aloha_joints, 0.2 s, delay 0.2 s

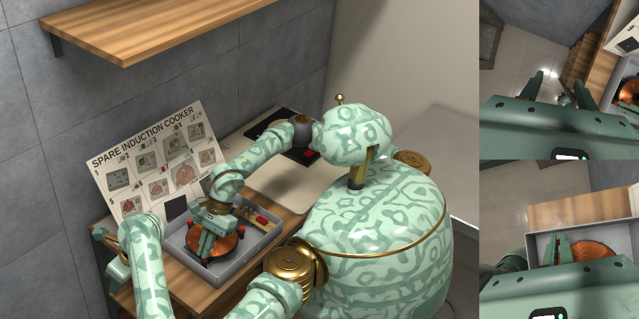R joints 109 -9 -92 87 -102 68 -20, 394 224 71, -7 49 -87, 99 12 -1, 6. L joints 99 100 -62 128 -124 111 3, 399 456 158, 37 7 -93, 19 -98 1, 59. Torso joints 221. Base. Camera -297 812 1079, 55 -57 -61, -71 -70 1
[1.733, 1.752, -1.081, 2.229, -2.169, 1.939, 0.047, 0.53, 1.896, -0.149, -1.612, 1.523, -1.780, 1.183, -0.357, 0.05, 0.221, 0.000, 0.000, 0.000]

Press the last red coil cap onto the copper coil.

[1.733, 1.752, -1.081, 2.229, -2.170, 1.939, 0.047, 0.53, 1.885, -0.149, -1.620, 1.525, -1.788, 1.174, -0.353, 0.00, 0.221, 0.000, 0.000, 0.000]
